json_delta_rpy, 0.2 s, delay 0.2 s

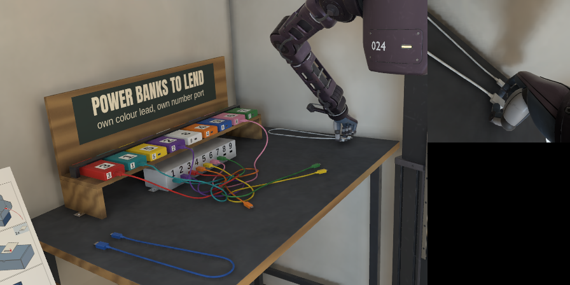R -263 -506 844, 0 0 -100, -96 -29 0, 6, tips 14 26 90, 15 50 91, 6 38 53, -8 34 48, -18 34 44. Base. Camera 836 576 1322, -47 -84 -29, -86 51 -9

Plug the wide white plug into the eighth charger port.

{"arm": {"position": {"x": -1.8, "y": 14.4, "z": 1.0}, "rotation": {"roll": -0.1, "pitch": 0.0, "yaw": -7.5}, "grip": 0.00, "little": {"little_x": -0.3, "little_y": 0.9, "little_z": -0.9}}}
